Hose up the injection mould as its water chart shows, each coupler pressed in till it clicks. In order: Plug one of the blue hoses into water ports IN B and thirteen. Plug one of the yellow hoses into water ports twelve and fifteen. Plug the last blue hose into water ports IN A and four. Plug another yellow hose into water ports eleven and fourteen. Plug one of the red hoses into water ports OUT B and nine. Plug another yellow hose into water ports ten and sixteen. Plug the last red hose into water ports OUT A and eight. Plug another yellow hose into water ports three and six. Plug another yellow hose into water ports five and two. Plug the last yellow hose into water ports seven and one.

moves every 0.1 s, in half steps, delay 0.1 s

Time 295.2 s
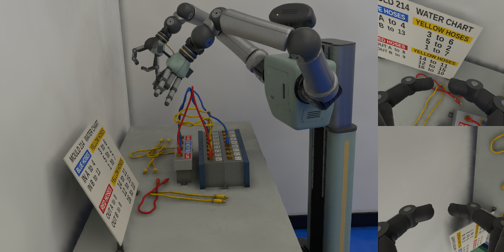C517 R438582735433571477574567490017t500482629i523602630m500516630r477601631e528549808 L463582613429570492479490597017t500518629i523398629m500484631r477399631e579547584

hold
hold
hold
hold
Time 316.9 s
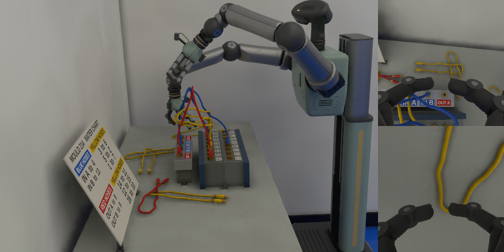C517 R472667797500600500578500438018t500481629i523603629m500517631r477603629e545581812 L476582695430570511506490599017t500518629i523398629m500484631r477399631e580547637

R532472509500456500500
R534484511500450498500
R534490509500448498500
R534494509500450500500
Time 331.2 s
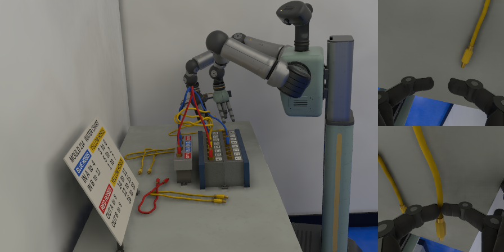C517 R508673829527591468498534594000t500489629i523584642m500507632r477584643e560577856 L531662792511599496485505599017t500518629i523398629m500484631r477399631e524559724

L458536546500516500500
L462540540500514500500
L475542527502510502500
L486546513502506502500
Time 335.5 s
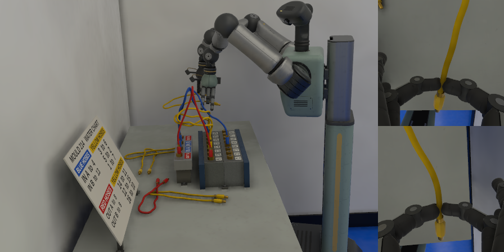C517 R506636825488599499509502600001t500489629i523575646m500507632r477585643e579551861 L511637783489599500512502599000t500511628i523421645m500493630r477420645e534540711

R509424464505516526500r500503498 L460420454507514526500
R511446466512516540500 L462444453512514542500i500500499r500502500
R511462472514514549500 L462464457514512549500i500501500
R507466478514512553500i500501500 L463466463516510553500t500491495m500515491r500501500
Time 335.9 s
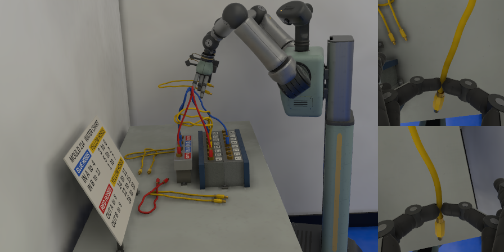C517 R508620817469595506521500598001t500489629i523577646m500507632r477586642e586542859 L502620773469595506522501598000t500511628i523421645m500493630r477422645e541531697

R494456488514508549500 L459456474514506551500t500492495m500514491
R476440501514504545500 L455440488514504545500t500490494m500516489e527482473
R464428511512502542500 L452428500512502542500t500492495i500501501m500514491e513492481
R459422518512502540500t500510494m500483488 L450420506512500540500t500491494m500515490e499502486
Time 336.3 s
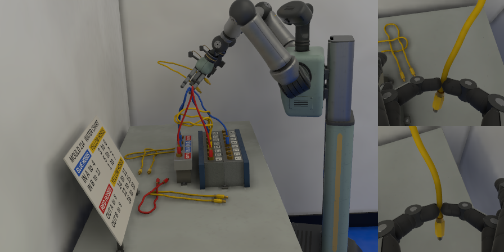C517 R505610815438576518527499596001t500489629i523578645m500507632r477586642e592538859 L492610768438576518528500596000t500511628i523422645m500493630r477423645e546527686

R455418520511500538500t500512492m500480485 L448418508511500538500
R453418520511500536500t500514491i500500499m500478483e512492500 L448418508511500538500t500489493m500518488
R453416522511500538500t500515489m500475480e510494500 L450418508511500538500t500487492m500520486
R455416520511500538500t500517488m500473478e502502504 L452418508511500538500t500486490m500522483e492506498
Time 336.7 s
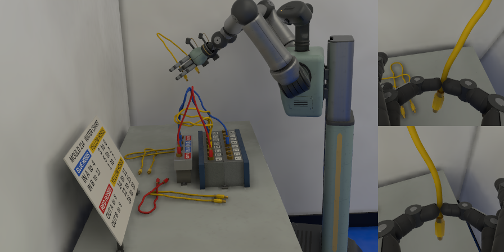C517 R495592819420554523528500596000t500489629i523578645m500507632r477586642e596536858 L480592769419554523528500596000t500511628i523423646m500493630r477423645e548527684

R457422520509500536500t500518486m500471475e494512510 L452422506511498536500t500484489m500524480e478516497
R459432516509500534500 L454432506511498532500t500483488m500527478
R467444513509500528500 L462442506509500528500
R478456511507500520500i500500501 L476456503507500522500
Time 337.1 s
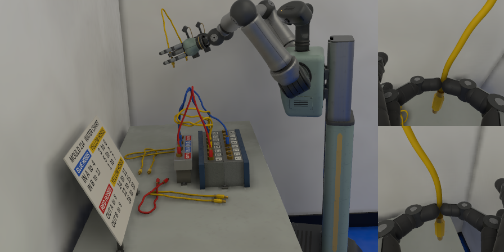C517 R484575824408530527528500596000t500489629i523578645m500507632r477586642e596537859 L469575771408530526527500596000t500510628i523423646m500494630r477423645e546528683

R488470506503500514500 L488472500505500514500t500483487
Rt500519486 L496488500t500484489m500525480
Rt500517488i500498500m500473478 Lt500487492i500502500m500521485r500502501
Rt500514491i500498500m500478483r500501499 Lt500490494i500503501m500516490r500504502
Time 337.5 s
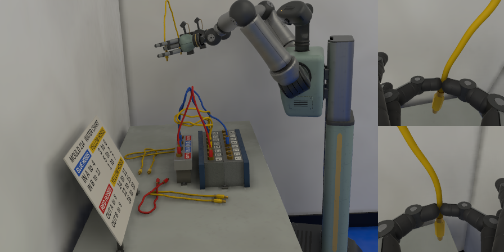C517 R480568825406519527528501596000t500489629i523578645m500506632r477586642e595538860 L465568772406519527528500596000t500510629i523423646m500494631r477423645e545528683

Rt500511493i500497501m500482488r500499500 Lt500491495m500514491r500502501
Rt500510494m500484489r500501499 L504498498i500499500r500499500
Ri500500501r500504498 Li500498499
Ri500501500 L506498500r500498499
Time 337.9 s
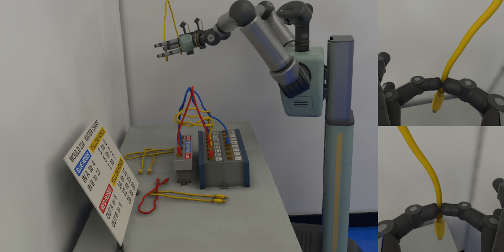C517 R480569825406519527528501596000t500489630i523575646m500507632r477582644e595538860 L465569772406519527528500596000t500511629i523425646m500494631r477425646e545528683

Ri500502499r500506496
hold
Li500499500r500499500
hold
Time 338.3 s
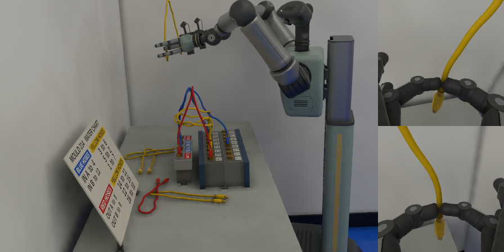C517 R480569825406519527528501596000t500489630i523577646m500507632r477585643e595538860 L465569772406519527528500596000t500511629i523423645m500494631r477423645e545528683

hold
B496502502
B488507505
L506496494 B478512509
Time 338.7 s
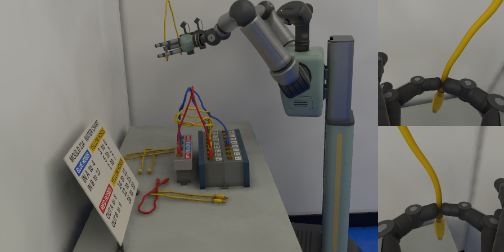C517 R480569825406519527528501596000t500489630i523577645m500507632r477584643e596538860 L465569772406519527527500596000t500511629i523422645m500494631r477422645e546528683

B470516513
B463519516
B456523519
B450526521
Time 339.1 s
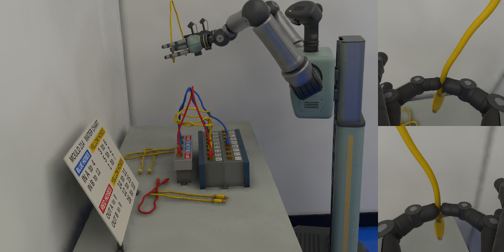C517 R488568810405519523524500597000t500489630i523577645m500507632r477584643e602538849 L475568756405519523524500597000t500511629i523422645m500494631r477422645e559528670

B446528523
B443529525
B440531526
B439532526
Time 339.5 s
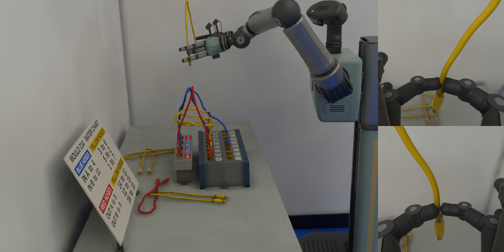C517 R503569782403519517517501598000t500489630i523577645m500507632r477584643e614538829 L493568727403519517517500599000t500511629i523422645m500494631r477422645e583528648

B440531526
B442530525
B445528523
B450526522
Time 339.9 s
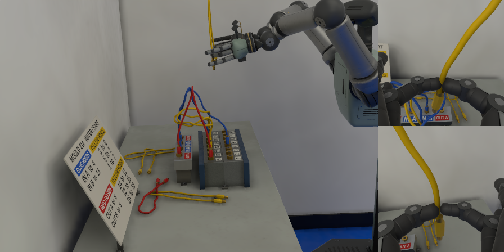C517 R522568752402519509510500600000t500489630i523577645m500507632r477584643e629538808 L517568696402519509509500600000t500511629i523422645m500494631r477422645e613528624

B455523520
B461520517
B468517513
B477513510
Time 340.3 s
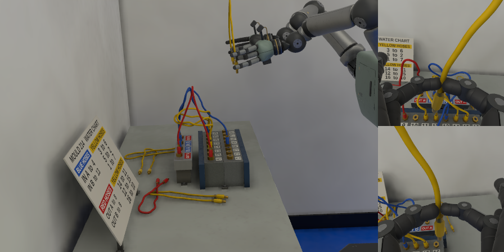C517 R539568730402519504504500600000t500489630i523577645m500507632r477584643e641538792 L537568674402519503503500600000t500511629i523422645m500494631r477422645e636529608

B486508506
hold
hold
hold
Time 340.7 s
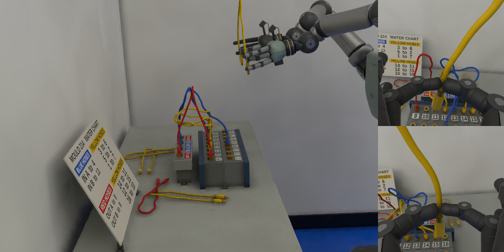C517 R545568722402519502502500600000t500489630i523577645m500507632r477584643e646538787 L544568667402519501501500600000t500511629i523422645m500494631r477422645e644529603

hold
hold
hold
hold
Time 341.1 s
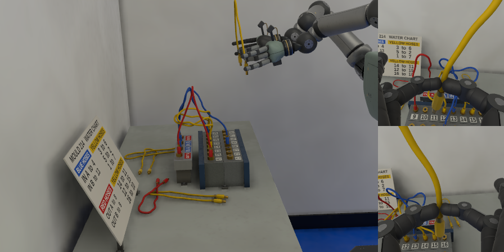C517 R544569724402519501502501600000t500489630i523577645m500507632r477584643e646538787 L543568668402519501501500600000t500511629i523422645m500494631r477422645e644528603

hold
hold
R502498500
hold
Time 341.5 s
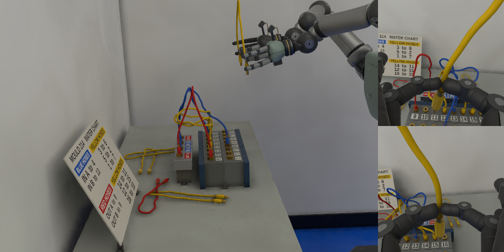C517 R544569723402519502502501600000t500489630i523577645m500507632r477584643e646538787 L543569668402519501501500600000t500511629i523422645m500494631r477422645e644528603

hold
hold
hold
hold
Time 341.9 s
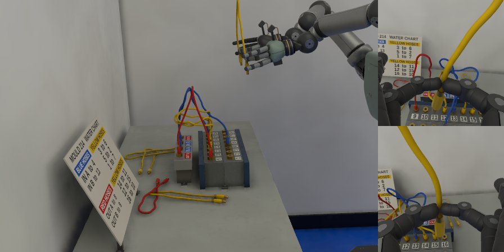C517 R544568723402519501502501600000t500489630i523577645m500507632r477584643e646538787 L544568668402519501501500600000t500511629i523422645m500494631r477422645e645528603

R492514498 L492526494
R480532499 L480556489
R464550497 L463586485
R456558498 L455602484
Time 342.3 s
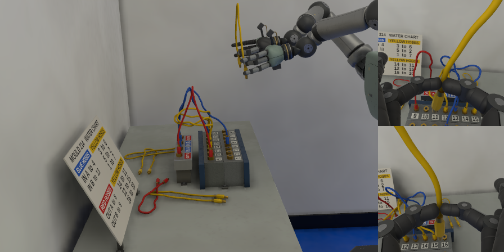C517 R542572723402519502502500600000t500489630i523577645m500507632r477584643e644540787 L542574667402519501501500600000t500511629i523422645m500494631r477422645e641531603

R454564498t500511493m500483488 L455612482
R456562498500500500500 L457612482e437570488
R458564498t500513491m500480485 L457612480500500498500t500490494m500516489e435586477
R456564498500498498500t500514490m500478482 L455614480e439596468
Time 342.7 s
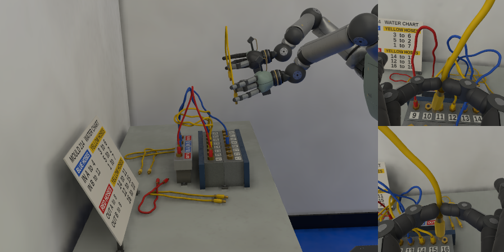C517 R531586723402520502502500600000t500489630i523577645m500507632r477584643e635546785 L531598663402519501501500600000t500511629i523422645m500494631r477422645e629543602

R454564498t500516489m500475480 L453612480t500488493m500518487e449598468
R456562500t500518487m500473477 L453604482t500486491m500521484e461592474
R460558500t500519486m500471475 L453580488t500485490m500523482e471570487
R460554502 L452554494t500483488m500527478e478552499
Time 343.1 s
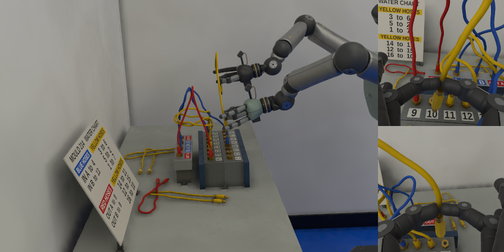C517 R521600722402521501501500600000t500489630i523577645m500507632r477584643e628553783 L520623659402521501501500600000t500510629i523422645m500493632r477422645e617563596

R462552502e468544489 L450534498t500482486m500529475e480542507
R462552502e468550493 L448522500e482542509
R464546501e474542489 L452512504e484532513
R472536501e478536491 L460508504t500483488m500527478
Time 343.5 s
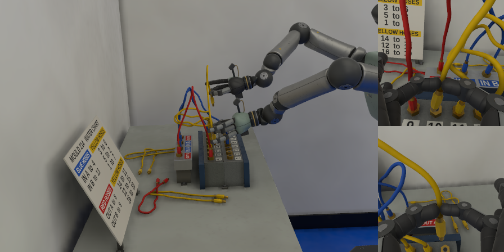C517 R512612723402521501501500600000t500489630i523577645m500506632r477584643e622562780 L509632657402521500501500600000t500510629i523422645m500493632r477422645e613573596

R486520501e486526497 L478502503t500485489i500501500m500525480r500501500
L494498500t500488492i500503501m500520485r500503501
Lt500491494m500516489
Rt500518487m500473477 Lt500490494i500501500m500517488r500501500
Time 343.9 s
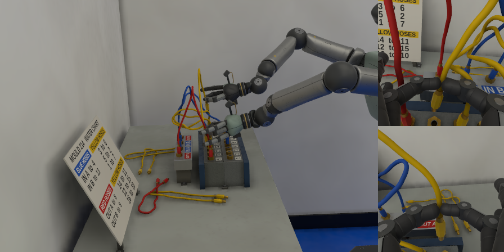C517 R507618723402521501501500600000t500489630i523577645m500506632r477584643e619566780 L503634658402521501501500600000t500510629i523424646m500493632r477424646e612575598

Rt500515490i500498501m500477482r500503498 Lt500488492i500499499m500520485r500499500
Rt500511493i500496502m500482487r500502499 Lt500486491i500498499m500523483r500498499
Rt500510494i500498501m500484489r500503498 Lt500485489m500525480
R500498502r500504497 Lt500483488m500527478
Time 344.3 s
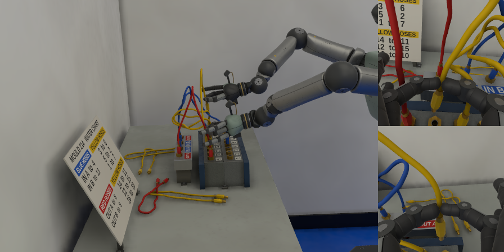C517 R507617723402521501501500600000t500489630i523576646m500507632r477584643e619566780 L503634657402520501501500600000t500510629i523424646m500493632r477424646e612575598

Ri500502499 Lt500482487i500499500m500529475
Rr500504497 Lr500499500
Ri500502499
hold
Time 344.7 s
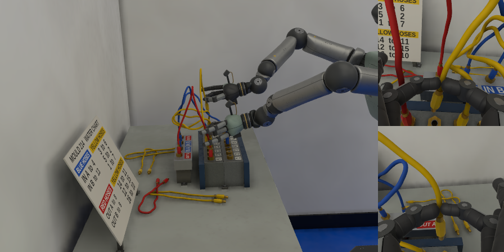C517 R507617723402521501501500600000t500489630i523576646m500507633r477583644e619566780 L503634658402520501501500600000t500510629i523422645m500493632r477422645e612575598

L506502502
L516508503
L520514503
L516516501
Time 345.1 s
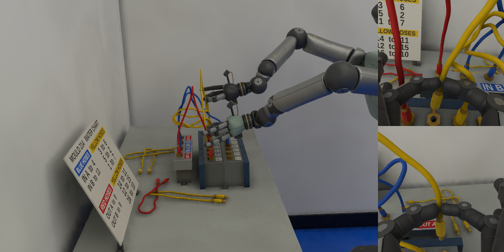C517 R507617723402521501501500600000t500489630i523577645m500507633r477583644e619566780 L505635658402520501501500600000t500510629i523422645m500493632r477422645e612576598

L510516502t500483488m500527478r500501500
L502512502t500486491i500503501m500523483r500503501
L498510500t500490494i500504502m500518488r500504502
Rt500512492m500481486 L496510500t500491494i500502501m500516489r500502501e494518504
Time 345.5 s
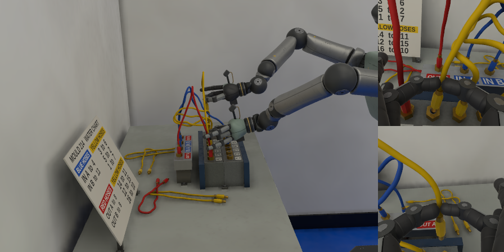C517 R507618723402521501501500600000t500489630i523577645m500507633r477583644e619566780 L506638658402520501501500600000t500510629i523424646m500493632r477424646e611577598

Rt500514490m500478483 L496512500r500499500e498522496
Rt500515489m500476481 L496512498t500490493i500498499m500518487r500498499e496522498
Rt500517488m500474478 L498512498t500488492m500521485r500498499e496518500
R502500500t500518486m500472475 L500514496t500486490i500498499m500523482
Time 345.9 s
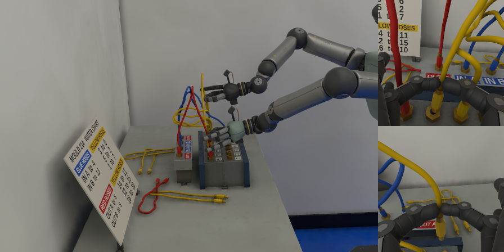C517 R507617723402520501501500600000t500489630i523577645m500507632r477583644e619566780 L505640658402520501501500600000t500510629i523424646m500492632r477424646e611580597

Rt500519485m500471474 L504516492t500485489m500525480r500499499
L508518490t500483488m500527477
L506512492t500482486m500529474
Rt500518487m500472477 L506510496
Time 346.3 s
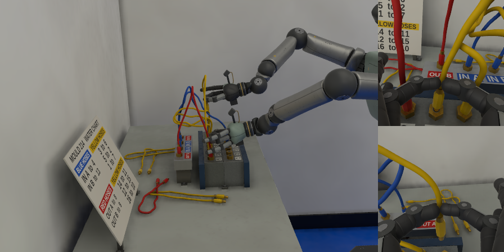C517 R507618723402521501501500600000t500489630i523577645m500506632r477583644e619567780 L506642657402520501501500600000t500510629i523423645m500493632r477423645e611581597

Rt500518486m500472475
Rt500519485m500471474
hold
L506510500
L510516498m500529475
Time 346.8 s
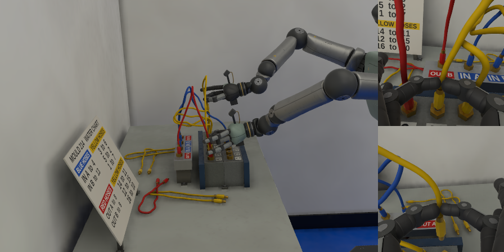C517 R507618723402521501501500600000t500489630i523577645m500506632r477583644e619567780 L506642657402520501501500600000t500510629i523423645m500493632r477423645e611581596

L512522498
L508528498
L504534500
L504542500
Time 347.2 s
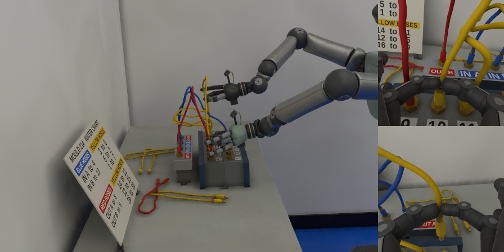C517 R507617723402520501501500600000t500489630i523577645m500506632r477583644e619566780 L507643656402519501501499600000t500510629i523423645m500493632r477423645e611581596

Rt500518486m500472476 L504540500
hold
Rt500519485m500471474
hold
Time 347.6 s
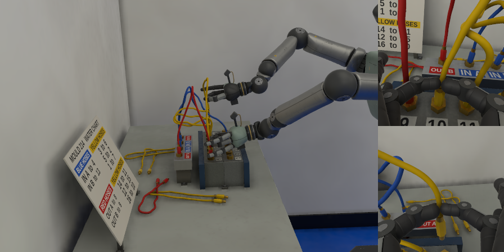C517 R508617723402520501501500600000t500489630i523577645m500506632r477583644e619567780 L507644656402519501501499600000t500510629i523423645m500492632r477423645e610582597

hold
hold
L504518500t500484488i500497499m500527478r500497499
L504502500t500492494i500487493m500515488r500487494
L504500500t500503499i500480488m500499497r500485492
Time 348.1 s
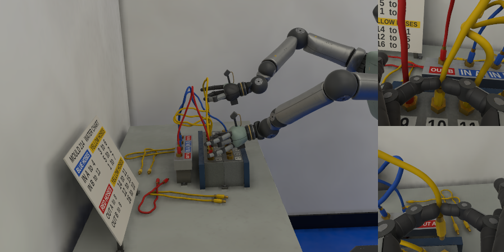C517 R507617723402520501501500600000t500489630i523577645m500506632r477583644e619567780 L507644656402519501501499600000t500510629i523422645m500492632r477422645e610582597

L508504500t500506500i500485490m500493499r500483489
L524502499500502498500t500507501i500487491m500493499r500487491
L540496498500502496500t500503501i500491493m500497500r500489492
L546480498498506488500t500503500m500497500
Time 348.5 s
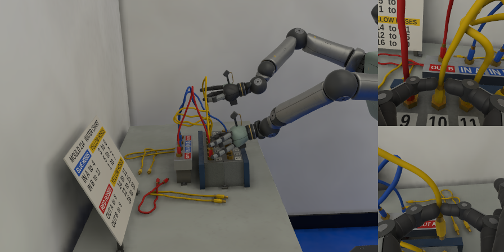C517 R507618723402521501501500600000t500489630i523577645m500506632r477583644e619567780 L509645656402521502502500600009t500514629i523403634m500487631r477403634e611581595

L544472498495512478500t500503500m500497500
L542460496497518472500
R506502502 L544454496497520470500m500499500r500498498
R522514503 L544440498497516472500
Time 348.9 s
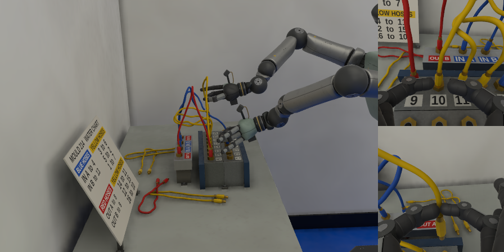C517 R507617723402520501501500600000t500489630i523577645m500506632r477583644e619566780 L518640656407535509510501599016t500517629i523397629m500484631r477399631e617576586

R534530505 L542424498497508476500
R510548508e488538506 L542404500499500482500
R476560505e476554493 L542386502499492486500
R462558504 L538380500498486490500
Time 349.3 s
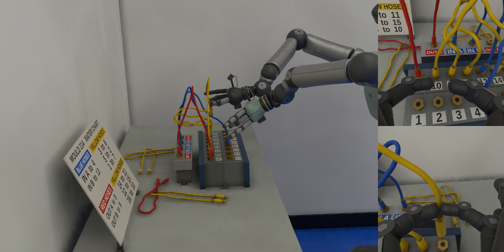C517 R511624723402520501501500600000t500489630i523577645m500506632r477583644e619570782 L527624656415550515517500599017t500518629i523397629m500484631r477399631e625565581

R468542501 L536380501498484492500e525426535
R484522501 L536386501498486494500e525432537
Rt500518486m500472476 L532394501498486494500e523442535
R502496500t500516488m500474479 L526418501500488496500e515458531
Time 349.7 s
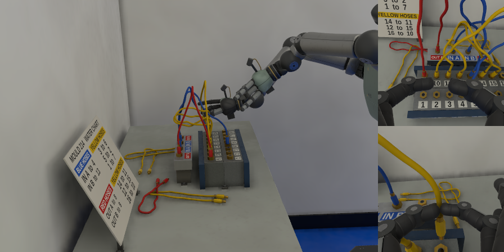C517 R503634724402521501501500600000t500489630i523577645m500506632r477583644e615576778 L535600656417555506508500600017t500518629i523397629m500484631r477399631e631550586

Rt500513491i500497501m500479484r500504498 L518444503500492498500
Rt500510494m500484489 L508472502
Rt500512492i500499500m500481486r500504497 L502490500
Rt500510493i500501500m500483488
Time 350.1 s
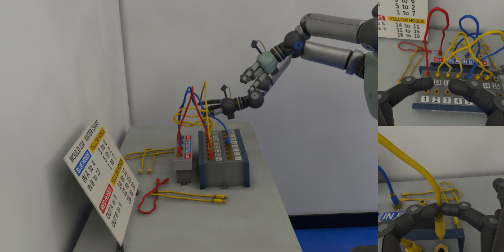C517 R504633724402520501501500600000t500489630i523575646m500507633r477585642e615576778 L539587656418557502502500600017t500518629i523397629m500484631r477399631e634543590

Ri500502499r500501499
Rr500497502
Rr500496502
Ri500501500
